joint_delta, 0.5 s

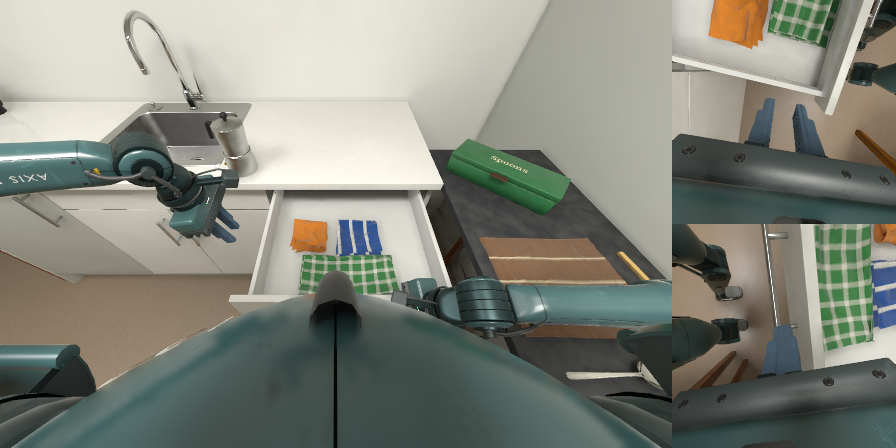R joints 52 63 -98 142 -145 56 -9, 251 -125 911, 18 39 -90, 97 9 23, 0. L joints 107 64 -120 121 -89 61 -36, 400 232 1017, 11 -20 -97, -99 0 -11, 24. Torso joints 493. Base. Head 0 52. Camera 105 0 1414, 62 0 -78, 0 -100 0

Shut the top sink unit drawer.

R419488447483326481526501 L501505501504498500499500 B500500500 E500500
